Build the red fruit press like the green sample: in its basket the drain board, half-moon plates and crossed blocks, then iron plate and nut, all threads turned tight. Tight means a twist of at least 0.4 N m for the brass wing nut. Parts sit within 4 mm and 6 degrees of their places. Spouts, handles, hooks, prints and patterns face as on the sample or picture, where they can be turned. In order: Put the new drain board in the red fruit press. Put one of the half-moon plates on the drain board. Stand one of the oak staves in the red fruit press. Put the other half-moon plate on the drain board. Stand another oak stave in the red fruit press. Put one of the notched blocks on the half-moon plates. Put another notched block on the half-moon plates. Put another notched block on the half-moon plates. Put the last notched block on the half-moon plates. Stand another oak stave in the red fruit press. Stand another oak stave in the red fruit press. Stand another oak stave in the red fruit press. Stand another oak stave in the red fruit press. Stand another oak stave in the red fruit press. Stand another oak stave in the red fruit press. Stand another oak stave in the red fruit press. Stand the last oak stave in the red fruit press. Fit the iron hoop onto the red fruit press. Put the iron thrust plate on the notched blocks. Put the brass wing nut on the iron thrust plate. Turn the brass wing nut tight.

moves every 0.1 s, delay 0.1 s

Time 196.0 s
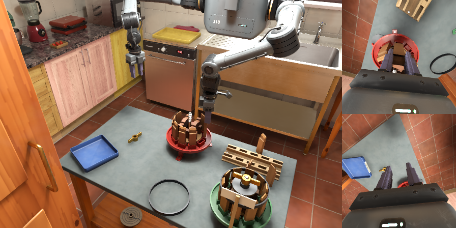C536 R446665564500600500572500569039e438572632 L539692497501600499482499402032e595584471

L500505500
L500505500
L500505500
L500505500
L500505500
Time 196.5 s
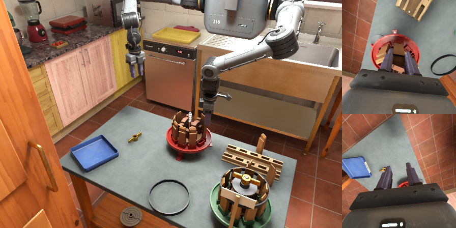C536 R446665564500600500572500569039e438572632 L539695497501600499482500402032e595586471

L500505500
L500505500
L500506500
L500506500
L500505499
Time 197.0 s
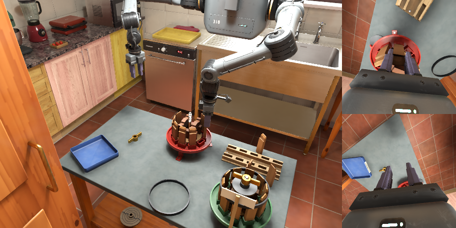C536 R446665564500600500572500569039e438572632 L539698497501600499482500402032e594588472

L500504499
hold
hold
L500500500
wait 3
L500500500500500500510
L500500500500500500507
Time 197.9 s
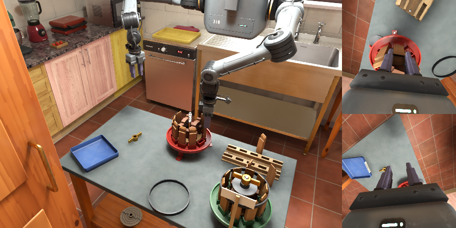C536 R446665564500600500572500569039e438572632 L539699497501600499482500402032e594588472

hold
hold
L500497500
L500489500
L503478497
